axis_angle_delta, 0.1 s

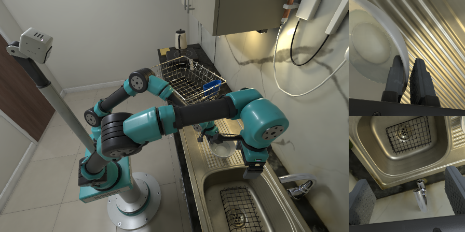R 626 -484 1242, 0 0 -100, 31 95 0, 94. L 677 -174 930, 16 -26 -95, -45 84 -30, 13. Camera 365 -696 1737, 14 70 -70, 96 -27 -8

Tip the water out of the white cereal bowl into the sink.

right position: 0.0 0.0 0.0
left position: 0.3 -4.2 1.6; rotation: 0.43 -0.42 -0.80 4.1; gripper: 0.0
